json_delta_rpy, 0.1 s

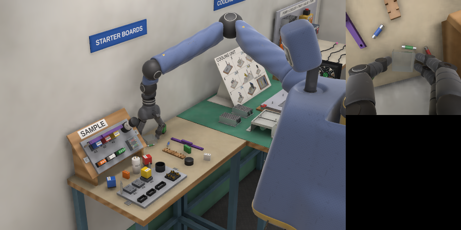R 802 -64 28, 1 1 -100, 43 90 2, 58, tips 0 -41 177, 15 40 178, -15 39 178. Camera -343 1392 1069, 51 -74 -45, -83 -56 -1

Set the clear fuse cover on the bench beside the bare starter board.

{"arm": {"grip": 0.31, "thumb": {"thumb_x": 0.0, "thumb_y": 1.0, "thumb_z": 0.0}}}
